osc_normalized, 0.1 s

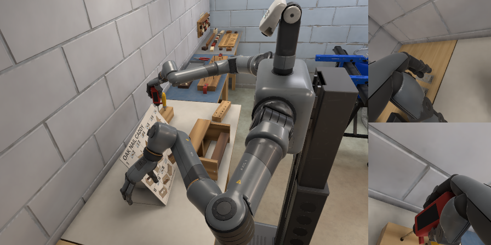R 696 -326 227, 11 -1 -99, 96 -27 11, 31, tips -4 20 120, 25 62 123, 6 73 125, -15 69 121. L 483 320 230, 0 0 -100, -65 -76 0, 96, tips 16 10 123, 29 -102 125, 6 -104 124, -18 -104 121. Base. Camera 122 817 892, 28 -78 -57, -96 -28 -8

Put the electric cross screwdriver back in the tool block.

[-0.002, 0.003, -0.026, 0.000, 0.000, 0.000, 0.66, 0.000, 0.000, 0.000, 0.000, 0.000, 0.000, 0.000, 0.000, 0.000, 0.000, 0.000, 0.000, 0.000, 0.000, 0.000, 0.000, 0.000, 0.000, -1.00, 0.000, 0.000, 0.000, 0.000, 0.000, 0.000, 0.000, 0.000, 0.000, 0.000, 0.000, 0.000, 0.000, 0.000, 0.000]
